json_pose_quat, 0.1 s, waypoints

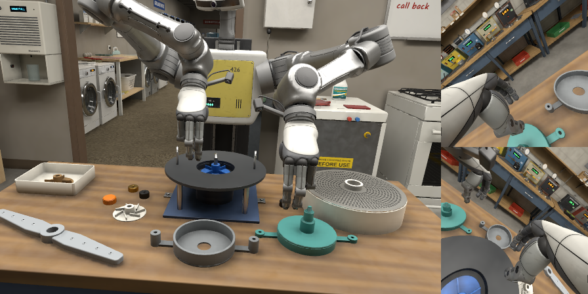R 641 -37 993, -1 0 -100, 100 0 -1, 46, tips 13 20 134, 25 81 136, 7 81 135, -11 43 71. L 773 170 953, -1 0 -100, -100 0 1, 46, tips 14 -20 134, 26 -82 136, 7 -82 135, -11 -43 71. Base. Camera 1382 57 1245, -95 -5 -31, -6 100 4
{"right": {"position": [0.641, -0.037, 0.993], "rotation": [0.003, -0.707, -0.707, 0.005], "gripper": 0.046, "thumb": [0.013, 0.020, 0.134], "index": [0.025, 0.081, 0.136], "middle": [0.007, 0.081, 0.135], "ring": [-0.011, 0.043, 0.071]}, "left": {"position": [0.773, 0.170, 0.953], "rotation": [0.001, 0.706, -0.708, -0.004], "gripper": 0.046, "thumb": [0.014, -0.020, 0.134], "index": [0.026, -0.082, 0.136], "middle": [0.007, -0.082, 0.135], "ring": [-0.011, -0.043, 0.071]}, "base": [0.000, 0.000, 0.000]}

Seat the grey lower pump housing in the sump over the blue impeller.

{"right": {"position": [0.720, -0.076, 0.948], "rotation": [0.000, -0.710, -0.705, 0.004], "thumb": [0.014, 0.019, 0.134], "index": [0.026, 0.081, 0.136], "ring": [-0.011, 0.044, 0.070]}, "left": {"position": [0.782, 0.113, 0.891], "rotation": [0.003, 0.701, -0.713, -0.001], "thumb": [0.013, -0.019, 0.134]}, "base": [0.000, 0.000, -0.001]}
